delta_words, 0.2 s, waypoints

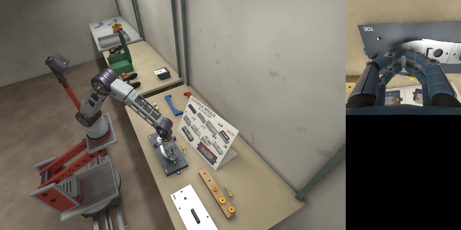R -123 963 646, 1 100 0, -42 1 91, 6, tips 19 -11 146, 18 11 146, -18 11 146, -18 -11 146. Base. Camera 1035, -8 69 72, 99 11 0

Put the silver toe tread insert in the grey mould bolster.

R left 1 down 8 tipaway 0 close 6t500516492i500478488m500478488r500522488 B500500500
